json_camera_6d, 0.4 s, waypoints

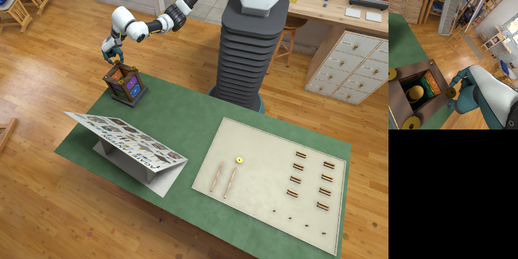R -377 -333 931, 4 45 89, -100 6 2, 15, tips 11 26 125, 21 69 125, 7 44 69, -10 42 61, -22 41 55. Base. Camera 823, -4 -47 -88
{"arm": {"position": [-0.377, -0.333, 0.931], "rotation": [0.048, 0.892, -0.450, -0.998, 0.063, 0.018], "gripper": 0.015, "thumb": [0.011, 0.026, 0.125], "index": [0.021, 0.069, 0.125], "middle": [0.007, 0.044, 0.069], "ring": [-0.010, 0.042, 0.061], "little": [-0.022, 0.041, 0.055]}, "base": [0.000, 0.000, 0.000]}

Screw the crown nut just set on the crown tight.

{"arm": {"position": [-0.377, -0.332, 0.931], "rotation": [0.048, 0.892, -0.450, -0.998, 0.063, 0.018], "gripper": 0.000, "thumb": [0.007, 0.043, 0.124], "index": [0.026, 0.052, 0.123], "middle": [0.007, 0.044, 0.068], "ring": [-0.010, 0.042, 0.061], "little": [-0.021, 0.041, 0.055]}, "base": [0.000, 0.000, 0.000]}
